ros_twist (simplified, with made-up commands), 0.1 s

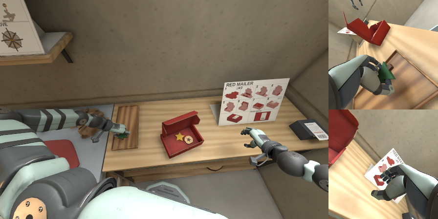R 439 -292 990, 25 6 -97, 94 22 26, 40, tips 13 13 105, 18 66 106, 3 66 105, -10 66 102. L 365 340 840, 1 -1 -100, -37 93 -1, 20, tips 14 -16 91, 14 -60 92, 5 -38 53, -8 -36 47. Base. Head 14 53. Camera 125 19 1524, 58 15 -80, 25 -97 0

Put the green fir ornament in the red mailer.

right_twist: {linear: {x: 0.000, y: 0.000, z: 0.000}, angular: {x: 0.00, y: 0.00, z: 0.00}}
right_gripper: {position: 0.040}
right_thumb: {thumb_x: 0.000, thumb_y: 0.000, thumb_z: 0.000}
right_index: {index_x: 0.000, index_y: 0.000, index_z: 0.000}
right_middle: {middle_x: 0.000, middle_y: 0.000, middle_z: 0.000}
right_ring: {ring_x: 0.000, ring_y: 0.000, ring_z: 0.000}
left_twist: {linear: {x: -0.057, y: -0.206, z: 0.047}, angular: {x: -0.01, y: 0.03, z: 0.46}}
left_gripper: {position: 0.005}
left_thumb: {thumb_x: 0.000, thumb_y: 0.000, thumb_z: 0.000}
left_index: {index_x: 0.000, index_y: 0.000, index_z: 0.000}
left_middle: {middle_x: 0.000, middle_y: 0.000, middle_z: 0.000}
left_ring: {ring_x: 0.000, ring_y: 0.000, ring_z: 0.000}
cmd_vel: {linear: {x: 0.000, y: 0.000}, angular: {z: 0.00}}
head: {pan: 0.00, tilt: 0.00}
